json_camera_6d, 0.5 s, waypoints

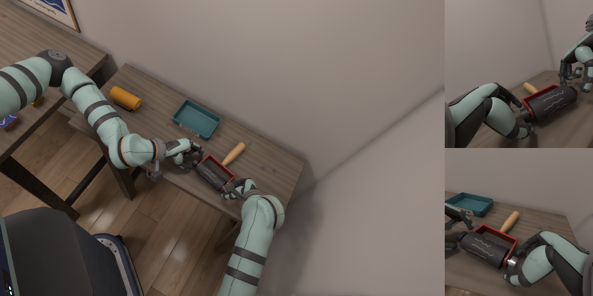R 20 118 812, -66 19 73, 58 -49 66, 21, tips 13 16 104, 13 63 105, 6 36 60. L -79 38 833, 41 54 73, -66 73 -17, 22, tips 12 -15 104, 13 -63 105, 6 -37 59. Base. Camera 1616, 15 -44 -89
{"right": {"position": [0.020, 0.118, 0.812], "rotation": [-0.480, -0.852, -0.210, 0.577, -0.487, 0.655], "gripper": 0.021, "thumb": [0.013, 0.016, 0.104], "index": [0.013, 0.063, 0.105], "middle": [0.006, 0.036, 0.060]}, "left": {"position": [-0.079, 0.038, 0.833], "rotation": [0.627, 0.418, -0.657, -0.662, 0.730, -0.167], "gripper": 0.022, "thumb": [0.012, -0.015, 0.104], "index": [0.013, -0.063, 0.105], "middle": [0.006, -0.037, 0.059]}, "base": [0.000, 0.000, 0.000]}

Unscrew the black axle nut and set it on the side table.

{"right": {"position": [0.019, 0.118, 0.815], "rotation": [-0.400, -0.913, -0.081, 0.447, -0.271, 0.852], "gripper": 0.010, "thumb": [0.013, 0.024, 0.104], "index": [0.012, 0.055, 0.105], "middle": [0.006, 0.037, 0.063]}, "left": {"position": [-0.079, 0.042, 0.838], "rotation": [0.526, 0.550, -0.649, -0.616, 0.772, 0.156], "gripper": 0.011, "thumb": [0.012, -0.023, 0.104], "index": [0.012, -0.057, 0.105], "middle": [0.006, -0.036, 0.063]}, "base": [0.000, 0.000, 0.000]}
